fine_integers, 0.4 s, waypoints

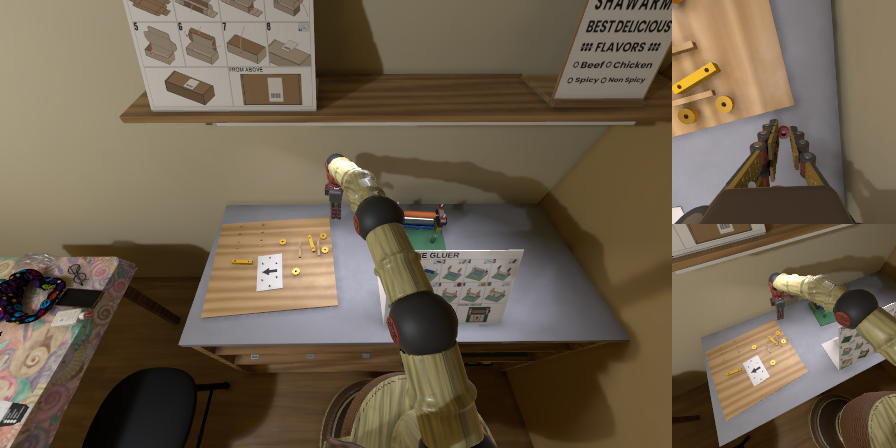R 768 372 65, 1 0 -100, 99 10 1, 16. Base. Camera 55 214 931, 60 13 -79, 22 -98 0
76807,37191,6521,21024,23267,151,1636,0,0,0

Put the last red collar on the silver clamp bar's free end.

77696,34174,12896,20978,23318,92,0,14,7,1
